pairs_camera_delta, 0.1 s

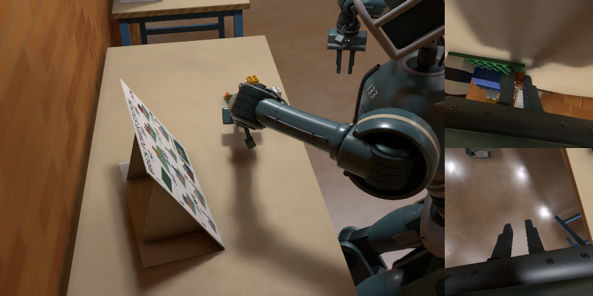R 372 -241 1785, 4 82 57, -98 -9 20, 23. L 57 -94 1780, 1 0 100, -100 6 1, 15. Base. Camera 977, -4 -82 -58

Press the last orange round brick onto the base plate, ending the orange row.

R: position x=+0 y=+0 z=+0 | L: position x=+0 y=+0 z=+0 rotation rx=+0.1 ry=+0.0 rz=+0.0 grip=+15 | base forward=+0 left=+0 turn_left=+0.0
